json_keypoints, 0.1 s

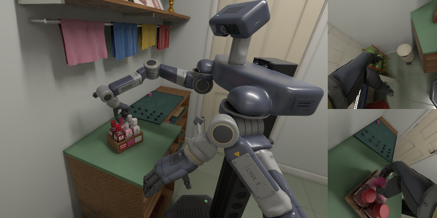R 541 -257 164, 0 0 -100, -50 -87 0, 28, tips 15 23 124, 24 67 125, 6 67 125, -10 43 55, -22 42 50. L 293 294 264, 0 0 -100, -100 0 0, 96, tips 15 12 123, 21 -106 124, 4 -106 125, -13 -107 122, -28 -104 102. Base. Camera 336 617 678, -5 -89 -45, -100 4 4
{"right": {"points": [541.5, -257.0, 284.0, 553.3, -236.1, 163.9, 529.2, -278.2, 164.0], "thumb": [14.8, 23.5, 124.2], "index": [23.8, 67.2, 124.8], "middle": [5.6, 66.6, 124.9], "ring": [-10.1, 43.3, 55.5], "little": [-22.0, 42.1, 50.4]}, "left": {"points": [293.4, 294.0, 384.0, 235.2, 294.0, 264.1, 351.2, 294.0, 263.9], "thumb": [15.1, 12.0, 123.1], "index": [21.1, -105.7, 124.2], "middle": [4.0, -106.2, 125.3], "ring": [-12.5, -106.9, 121.5], "little": [-28.1, -104.4, 102.2]}, "base": [0.0, 0.0, 0.000]}

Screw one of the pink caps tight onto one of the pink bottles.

{"right": {"points": [541.4, -257.1, 283.4, 555.2, -232.6, 163.4, 527.0, -282.0, 163.5], "thumb": [14.8, 19.4, 124.2], "index": [23.8, 72.2, 124.8], "middle": [5.6, 73.6, 124.9], "ring": [-10.1, 42.3, 57.5], "little": [-22.0, 41.1, 51.4]}}
